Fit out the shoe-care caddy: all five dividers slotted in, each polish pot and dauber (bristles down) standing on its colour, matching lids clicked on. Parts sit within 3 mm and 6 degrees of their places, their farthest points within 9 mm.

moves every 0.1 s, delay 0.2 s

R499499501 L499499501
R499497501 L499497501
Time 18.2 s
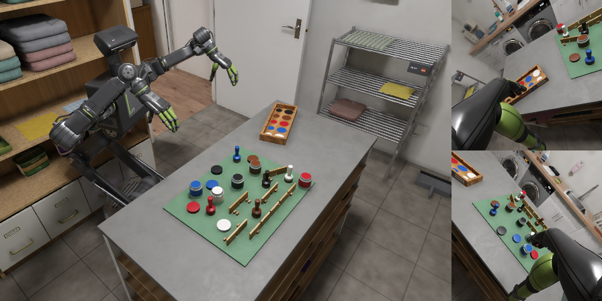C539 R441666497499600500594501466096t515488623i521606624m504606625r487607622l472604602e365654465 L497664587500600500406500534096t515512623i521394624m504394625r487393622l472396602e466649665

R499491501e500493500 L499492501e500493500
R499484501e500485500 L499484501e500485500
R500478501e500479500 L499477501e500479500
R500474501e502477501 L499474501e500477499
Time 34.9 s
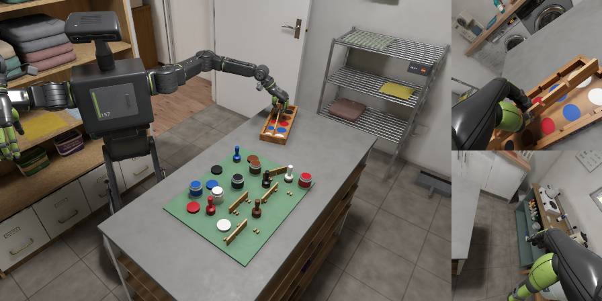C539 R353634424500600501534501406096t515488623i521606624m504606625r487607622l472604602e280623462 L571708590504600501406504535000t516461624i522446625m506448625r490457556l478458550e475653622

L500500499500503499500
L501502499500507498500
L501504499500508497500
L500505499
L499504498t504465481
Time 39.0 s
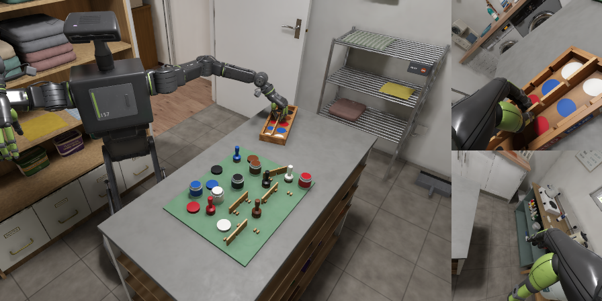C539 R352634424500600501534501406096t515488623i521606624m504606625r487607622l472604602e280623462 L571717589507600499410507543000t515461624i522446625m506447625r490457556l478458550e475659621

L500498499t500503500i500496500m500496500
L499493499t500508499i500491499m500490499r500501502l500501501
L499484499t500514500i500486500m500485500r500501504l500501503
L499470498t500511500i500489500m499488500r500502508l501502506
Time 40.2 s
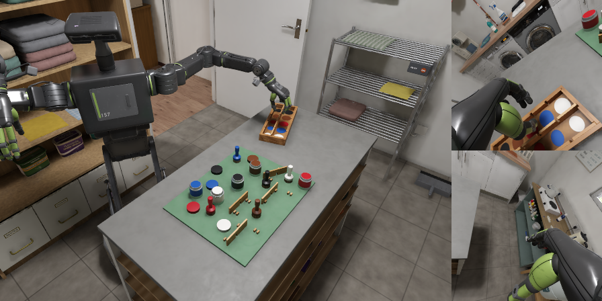C539 R353634424500600501534501406096t515488623i521606624m504606625r487607622l472604602e280623462 L566693567507600499412507547028t515475624i524431625m507432625r490459565l478460557e477647621

L488499445500503500500e522499485
L488499446499503500500l501501501
L488499446499503500500
L488499447
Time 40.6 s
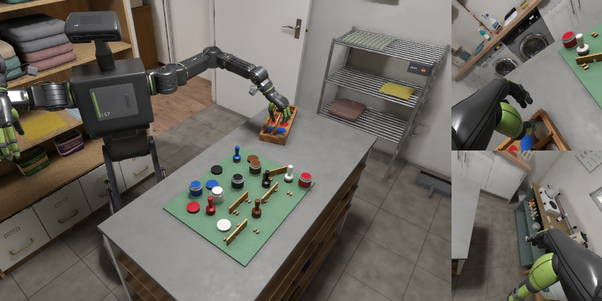C539 R353634424500600501534501406096t515488623i521606624m504606625r487607622l472604602e280623462 L561693544507600498414507551028t515475624i524431625m507432625r490459566l478460559e485646615

L488499447500503500500
L488499446499503500500
L488499446499503500500
L488499446499503499500
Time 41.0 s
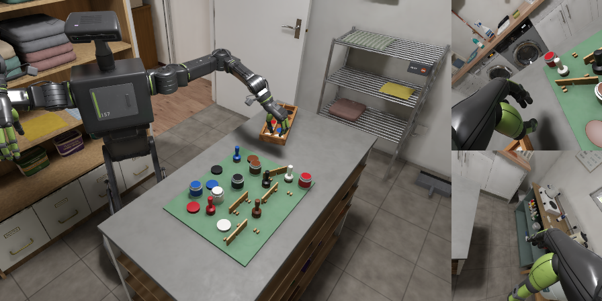C539 R353634424500600501534501406096t515488623i521606624m504606625r487607622l472604602e280623462 L556693520507600497416507554028t515475624i524431625m507432625r490460566l479461560e496645605

L488499447500503499500
L488499448500503500500
L488500447499503500500
L488503447499503500500
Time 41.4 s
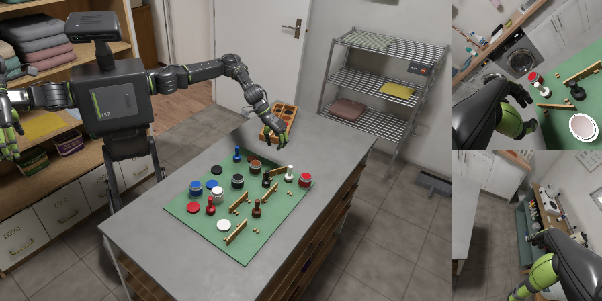C539 R353634424500600501534501406096t515488623i521606624m504606625r487607622l472604602e280623462 L551694497507600496419508558028t515475624i524431625m507432625r490460566l479461560e507645590

L488505448
L489509449499502499500
L489515451499503499500
L490522460e505504462
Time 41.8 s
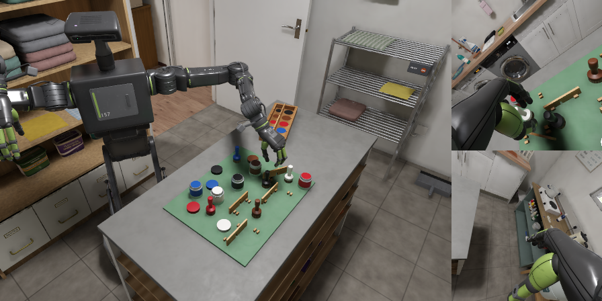C539 R353634424500600501534501406096t515488623i521606624m504606625r487607622l472604602e280623462 L546696473506600496421508561028t515475624i524431625m507432625r490460566l479461560e515647570

L492526470500502500500
L495524482
L497521492
L499513498
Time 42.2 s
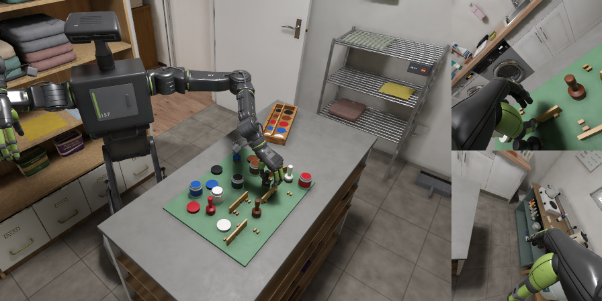C539 R353634423500600501534501406096t515488623i521606624m504606625r487607622l472604602e280623462 L542706457506600496423508563028t515475624i524431625m507432625r490460566l479461560e517649553

L499506500499500499500
L499502501
L499500501
hold
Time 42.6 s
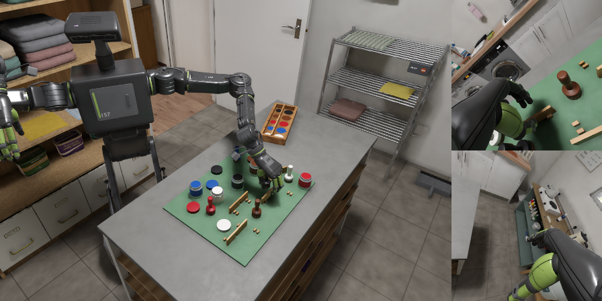C539 R353634424500600501534501406096t515488623i521606624m504606625r487607622l472604602e280623462 L542712455507600495423509563028t515475624i524431625m507432625r490460566l479461560e516651550

hold
hold
hold
L499498502
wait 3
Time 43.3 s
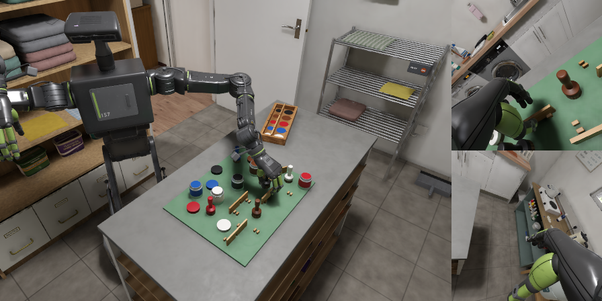C539 R353634424500600501534501406096t515488623i521606624m504606625r487607622l472604602e280623462 L542712456507600495423509563028t515475624i524431625m507432625r490460566l479461560e517651550

L500507501t500496500i500505500m500505500
L500515502500500501500
L499516502i500505500m500505500
L499511501t500497500i500505500m500505500
L499505500t499497500i500505500m500505500
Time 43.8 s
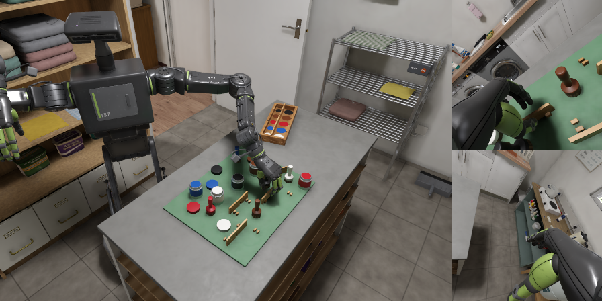C539 R353634424500600501534501406096t515488623i521606624m504606625r487607622l472604602e280623462 L542715456506600495423508563022t515472624i524435625m507435625r490460566l479461560e516652550

Lt499497500i500505500m500505500
Lt500497500i500505500m500505500
Lt500496500i500505500m500505500
Lt500496500i500505500m500505500
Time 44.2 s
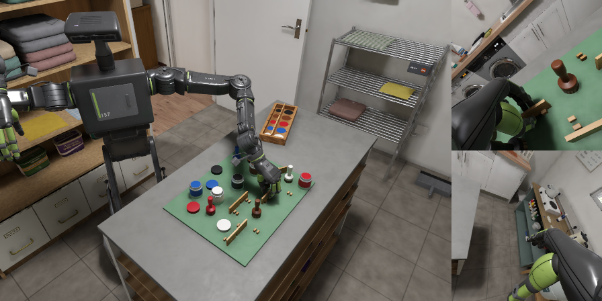C539 R353634424500600501534501406096t515488623i521606624m504606625r487607622l472604602e280623462 L542718456506600495423508563013t515469624i524441625m507441625r490460566l479461560e516653550

Lt500496500i500506500m500505500
Lt500496500m500504500
Lt501495498i499503498m499503498
Lt502480492i497509495m499509494r500500497l500499498
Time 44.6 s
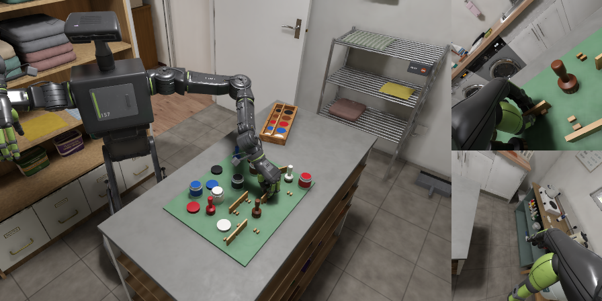C539 R353634424500600501534501406096t515488623i521606624m504606625r487607622l472604602e280623462 L542718456506600495423508563004t515465624i524446626m507446626r490460566l479461560e516653550

Lt504467484i495515492m498515491l501500497
Lt505464481i495518492m498517490r500500497
Li497518492r500500497l501500497
Lt505466482i498519491r500500497
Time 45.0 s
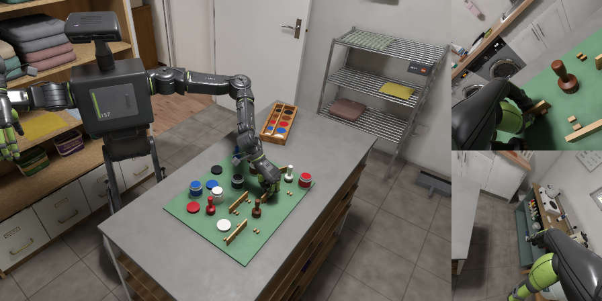C539 R353634424500600501534501406096t515488623i521606624m504606625r487607622l472604602e280623462 L542718456506600495423508563000t515462623i522448625m507448625r490460564l479461558e516653550

Lm497518489r500500497l500500498
L499497501r500500497l500500498
L499490501t504466482i495517491l500500498
L499479501r500499497l500499498
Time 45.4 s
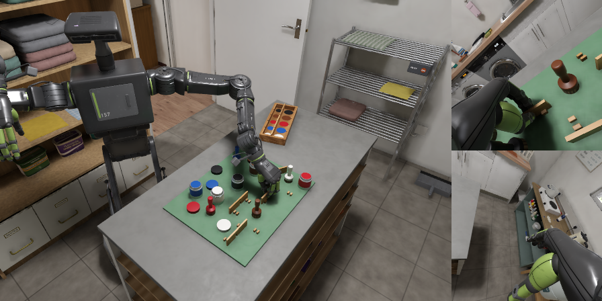C539 R353634424500600501534501406096t515488623i521606624m504606625r487607622l472604602e280623462 L542718456506600495423508563000t516462623i524448625m507448625r490460561l479461555e516653550

L499467503
L501459507500498500500
L504456516500494500500r499499498l500499499
L506459527500490500500
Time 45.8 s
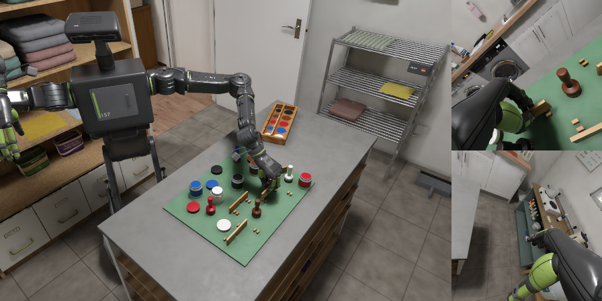C539 R353634424500600501534501406096t515488623i521606624m504606625r487607622l472604602e280623462 L542710456506600495423508563000t516462623i524448625m507448625r490459558l479460553e517651551

L509469539501486500500
L512480547501483500500r500498499l500499499
L513490551501482500500
L513496552501482500500
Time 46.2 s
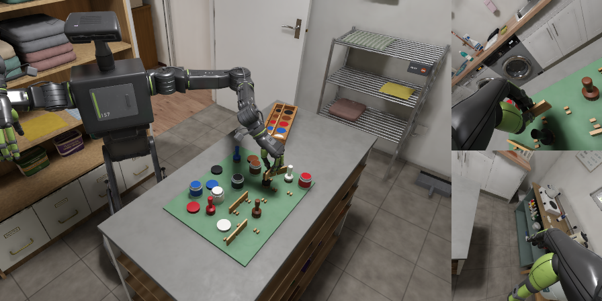C539 R353634424500600501534501406096t515488623i521606624m504606625r487607622l472604602e280623462 L545694467507600496415508552000t516462623i524448625m507448625r490458556l478459552e516647560

L513499552501482500500
L513499553501481500500
L513499552502481500500
Re500500500 L513499552502482500500e490502526
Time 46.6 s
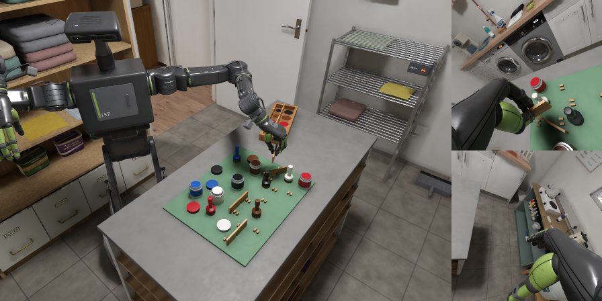C539 R353634424500600501534501406096t515488623i521606624m504606625r487607622l472604602e280623462 L551692490508600499404508527000t516462623i524448625m507448625r490457556l478458551e513646575

L513499552501482500500
L513498552500482500500
L513499552501481500500
L513499552501481501500
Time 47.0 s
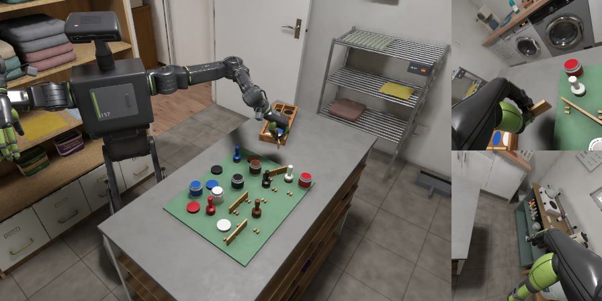C539 R353634424500600501534501406096t515488623i521606624m504606625r487607622l472604602e280623462 L558692513507600502400507499000t515462623i524448625m507448625r490457556l478458551e509646587

L514498552501482501500
L514498552501482500500
L513499552501481500500e490502515
L513499552501481500500e491503512
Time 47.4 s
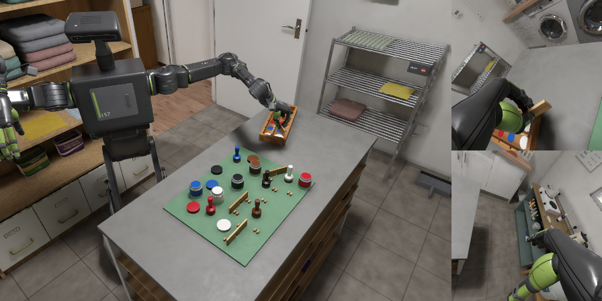C539 R353634424500600501534501406096t515488623i521606624m504606625r487607622l472604602e280623462 L564692535505600505404506472000t515462623i524448625m507448625r490457556l478458551e503646596

L513498551501482500500e492501510
L513498551501482501500e494500508
L513499552501482501500
L513500551501482500500
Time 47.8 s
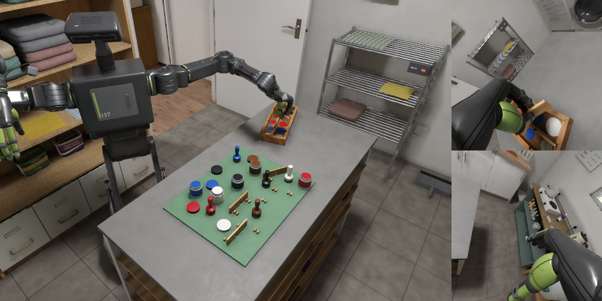C539 R353634424500600501534501406096t515488623i521606624m504606625r487607622l472604602e280623462 L570692558503600507416506446000t515462623i524448625m507448625r490457556l478458551e499646602

L513501551501481500500
L513503551501481500500
L513506550501482500500
L513510549501483500500
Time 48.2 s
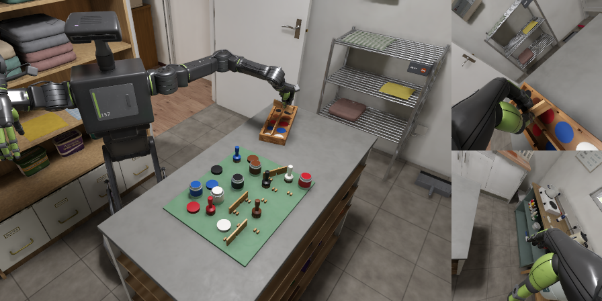C539 R353634424500600501534501406096t515488623i521606624m504606625r487607622l472604602e280623462 L577692581500600508434506425000t515462623i524448625m507448625r490457556l478458551e497646604

L511516542500485500500
L509521533500488500500
L505521521501492500500
L503518511501496500500
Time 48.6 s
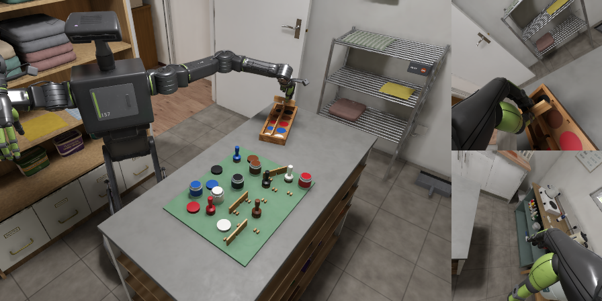C539 R353634424500600501534501406096t515488623i521606624m504606625r487607622l472604602e280623462 L583698602496600507456505410000t515462623i524448625m507448625r490457556l478458551e500646601

L501512504
L499506500
Lt503466482
hold
